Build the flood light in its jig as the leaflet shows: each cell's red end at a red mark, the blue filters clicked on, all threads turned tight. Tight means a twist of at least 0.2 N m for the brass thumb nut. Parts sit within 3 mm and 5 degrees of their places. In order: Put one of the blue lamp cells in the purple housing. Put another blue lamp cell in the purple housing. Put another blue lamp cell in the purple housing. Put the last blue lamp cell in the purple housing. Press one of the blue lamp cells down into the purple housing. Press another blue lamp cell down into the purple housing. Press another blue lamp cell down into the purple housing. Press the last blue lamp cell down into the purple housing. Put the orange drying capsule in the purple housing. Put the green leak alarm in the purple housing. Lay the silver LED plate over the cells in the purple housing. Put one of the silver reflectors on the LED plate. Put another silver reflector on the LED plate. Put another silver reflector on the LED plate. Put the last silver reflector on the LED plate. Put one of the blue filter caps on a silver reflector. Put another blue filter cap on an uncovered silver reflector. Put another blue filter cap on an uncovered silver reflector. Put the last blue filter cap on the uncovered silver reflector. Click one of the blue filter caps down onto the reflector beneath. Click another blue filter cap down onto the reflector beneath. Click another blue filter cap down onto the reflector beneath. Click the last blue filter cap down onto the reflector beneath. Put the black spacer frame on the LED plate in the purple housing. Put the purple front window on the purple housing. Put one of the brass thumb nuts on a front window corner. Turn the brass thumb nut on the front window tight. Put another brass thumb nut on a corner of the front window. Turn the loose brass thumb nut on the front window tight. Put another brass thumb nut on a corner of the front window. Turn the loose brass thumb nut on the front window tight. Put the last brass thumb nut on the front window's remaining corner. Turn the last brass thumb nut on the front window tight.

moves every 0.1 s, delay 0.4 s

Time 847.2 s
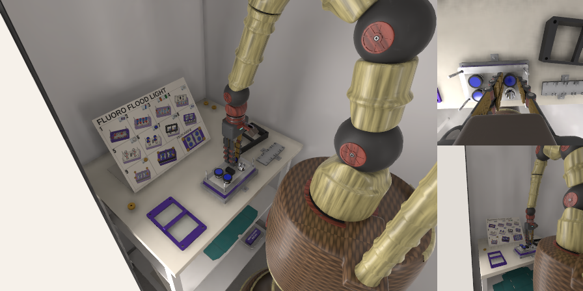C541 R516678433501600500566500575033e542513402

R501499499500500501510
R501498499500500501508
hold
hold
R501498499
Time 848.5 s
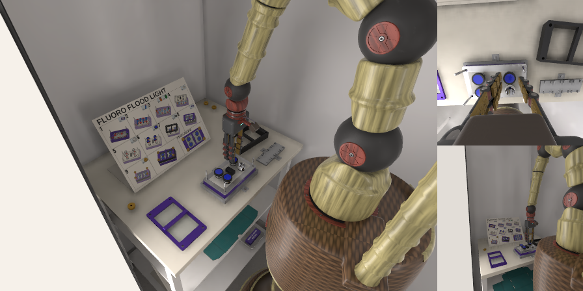C541 R516672434500600500566500575041e545510399

R492502561
R488503560
R483504558502499500500
R478504556503497501500
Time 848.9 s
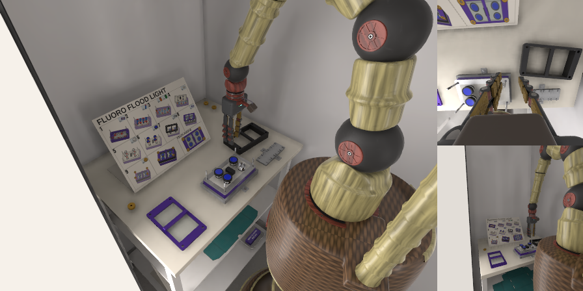C541 R515668456500600499566501575043e547511406

R473505554503495502500
R469506552503494503500
R465507549503494503500
R460507546504493503500
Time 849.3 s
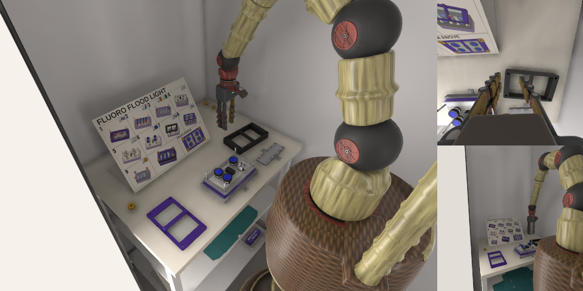C541 R510670479500600498566501575045e544520421

R456507543504493504500
R453507539503494504500
R452508536503494504500
R451508532503494504500
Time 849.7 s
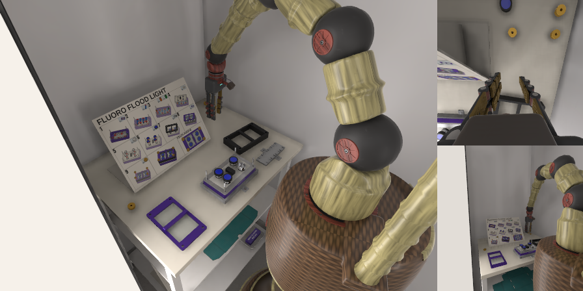C541 R495673504497600501559501581045e538534433

R452508527503494504500
R458507521503495503500
R467508515503497502500
R478509508502498502500
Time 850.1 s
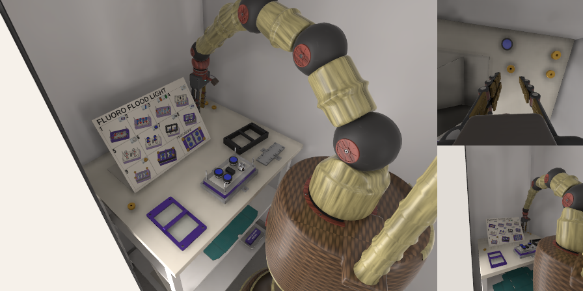C541 R475677522492600503551501586045e529551441

R488511502
R496510499
R499507499
R500504498
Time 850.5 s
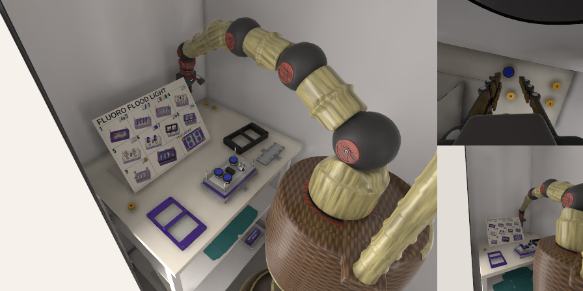C541 R460681530490599505546500589045e521570446

R501501498
hold
R501498498
hold
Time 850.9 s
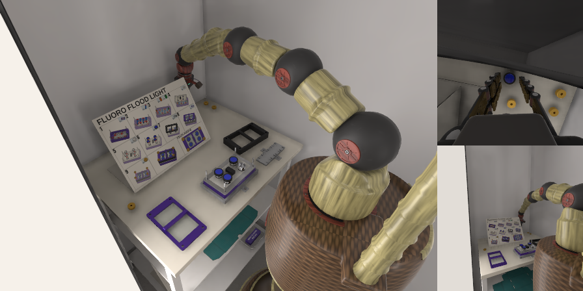C541 R456687531489599505545500589045e520577447

hold
hold
hold
R501497497
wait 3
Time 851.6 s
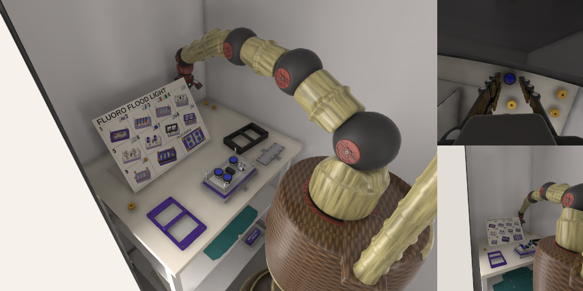C541 R456687531488599505545500589045e520577447

hold
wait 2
R502502498
R502507498500499500500
R502509498
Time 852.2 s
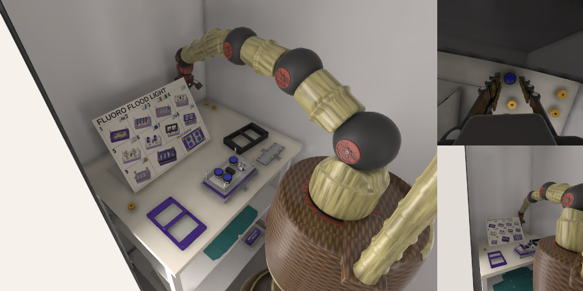C541 R456687531488599506545500589045e520577447

R501507498501500500482
R501503498
R501501497
hold
hold
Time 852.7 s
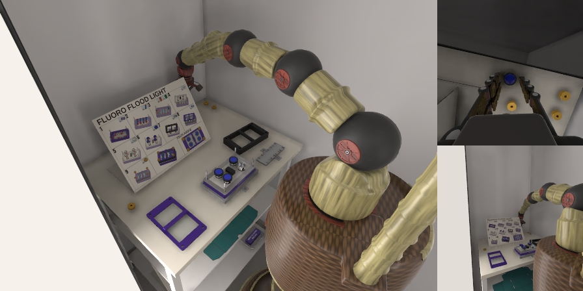C541 R457690531489599505544501590045e519579447

hold
hold
hold
hold
